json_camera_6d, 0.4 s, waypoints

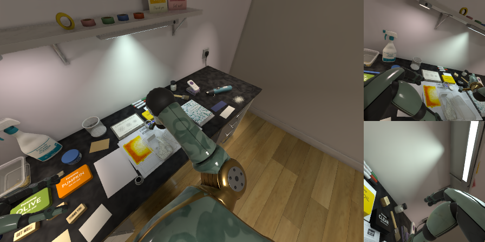R -90 -88 680, 19 -4 98, -31 -95 2, 81, tips 13 -10 103, 18 89 104, 3 90 105. L -266 154 257, 63 -17 76, 76 29 -57, 81, tips 13 10 103, 18 -89 104, 3 -89 105. Camera 1386, 0 -65 -76
{"right": {"position": [-0.090, -0.088, 0.680], "rotation": [-0.934, 0.303, 0.191, -0.305, -0.952, 0.020], "gripper": 0.081, "thumb": [0.013, -0.010, 0.103], "index": [0.018, 0.089, 0.104], "middle": [0.003, 0.090, 0.105]}, "left": {"position": [-0.266, 0.154, 0.257], "rotation": [0.127, -0.941, -0.314, 0.765, 0.294, -0.573], "gripper": 0.081, "thumb": [0.013, 0.010, 0.103], "index": [0.018, -0.089, 0.104], "middle": [0.003, -0.089, 0.105]}}

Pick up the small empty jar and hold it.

{"right": {"position": [-0.142, -0.065, 0.665], "rotation": [-0.990, -0.099, -0.096, 0.085, -0.987, 0.140], "gripper": 0.081, "thumb": [0.013, -0.010, 0.103], "index": [0.018, 0.089, 0.104], "middle": [0.003, 0.090, 0.105]}, "left": {"position": [-0.266, 0.154, 0.257], "rotation": [0.127, -0.941, -0.315, 0.765, 0.295, -0.572], "gripper": 0.081, "thumb": [0.013, 0.010, 0.103], "index": [0.018, -0.089, 0.104], "middle": [0.003, -0.089, 0.105]}}
